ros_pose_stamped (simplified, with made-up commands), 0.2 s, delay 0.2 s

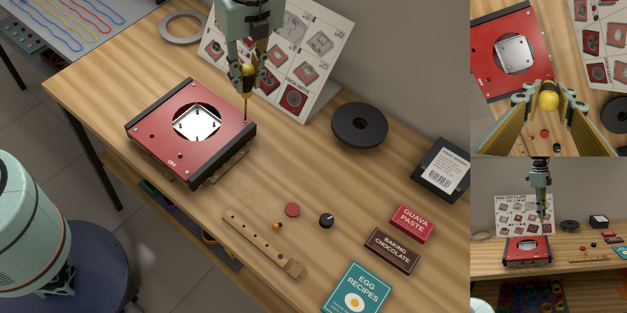R 150 -690 217, 0 0 -100, 26 -96 0, 30. Base. Camera -534 -585 947, 54 -6 -84, -12 -99 0
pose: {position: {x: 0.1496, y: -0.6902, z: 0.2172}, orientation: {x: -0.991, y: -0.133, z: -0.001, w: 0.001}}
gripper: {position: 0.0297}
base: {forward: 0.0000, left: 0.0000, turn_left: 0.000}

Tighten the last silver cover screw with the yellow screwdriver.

pose: {position: {x: 0.1492, y: -0.6900, z: 0.2152}, orientation: {x: -0.981, y: 0.192, z: 0.000, w: 0.000}}
gripper: {position: 0.0200}
base: {forward: -0.0001, left: 0.0000, turn_left: 0.000}
